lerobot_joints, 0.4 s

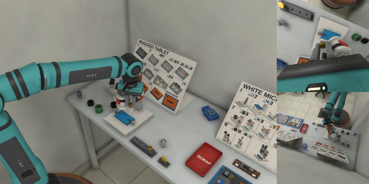R joints 5 -10 114 4 76 -44, 552 -21 159, 0 7 -100, -62 79 6, 19. Base. Camera 28 -745 934, 49 61 -62, 77 -64 -3
{"j1.pos": 5.0, "j2.pos": -9.9, "j3.pos": 113.8, "j4.pos": 4.4, "j5.pos": 76.2, "j6.pos": -44.0, "grip.pos": 17, "forward.pos": 0.0, "left.pos": 0.0, "turn_left.pos": 0.0}

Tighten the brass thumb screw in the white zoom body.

{"j1.pos": 5.0, "j2.pos": -9.9, "j3.pos": 113.8, "j4.pos": 4.4, "j5.pos": 76.5, "j6.pos": 3.0, "grip.pos": 12, "forward.pos": 0.1, "left.pos": 0.1, "turn_left.pos": 0.0}
